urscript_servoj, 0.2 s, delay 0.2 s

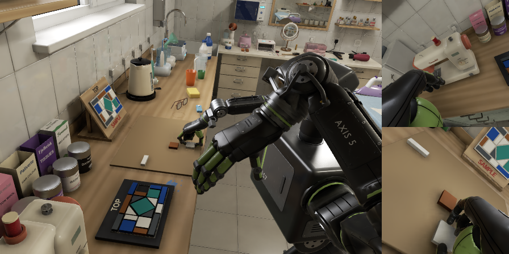R joints 96 135 -106 135 63 -51 26, 225 -490 14, 0 0 -100, 95 -32 0, 21, tips 17 21 107, 17 71 108, 6 44 66, -10 41 59, -22 41 54. L joints 144 51 -80 116 110 -105 69, 312 184 384, 0 0 -100, -100 0 0, 96, tips 15 12 123, 21 -106 124, 4 -106 125, -13 -107 122, -28 -104 102. Torso joints 389. Base. Camera 490 589 725, -21 -85 -48, -98 19 7
servoj([1.6795, 2.3596, -1.8468, 2.3597, 1.1075, -0.8858, 0.4533]) # right
rq_move(198) # right
set_thumb([0.017, 0.021, 0.107]) # right
set_index([0.017, 0.071, 0.108]) # right
set_middle([0.006, 0.044, 0.066]) # right
set_ring([-0.010, 0.041, 0.059]) # right
set_little([-0.022, 0.041, 0.054]) # right
servoj([2.5062, 0.8944, -1.4002, 2.0309, 1.9210, -1.8377, 1.1996]) # left
rq_move(0) # left
set_thumb([0.015, 0.012, 0.123]) # left
set_index([0.021, -0.106, 0.124]) # left
set_middle([0.004, -0.106, 0.125]) # left
set_ring([-0.013, -0.107, 0.122]) # left
set_little([-0.028, -0.104, 0.102]) # left
set_torso([0.389])
set_base([0.000, 0.000, 0.0000])

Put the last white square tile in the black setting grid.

servoj([1.7119, 2.2414, -1.7871, 2.4083, 1.0827, -1.0084, 0.6074]) # right
rq_move(238) # right
set_thumb([0.018, 0.030, 0.104]) # right
set_index([0.019, 0.061, 0.104]) # right
set_middle([0.006, 0.045, 0.063]) # right
set_ring([-0.010, 0.042, 0.057]) # right
set_little([-0.022, 0.041, 0.051]) # right
servoj([2.5062, 0.8940, -1.4003, 2.0300, 1.9208, -1.8378, 1.1991]) # left
set_base([0.000, 0.000, 0.0001])
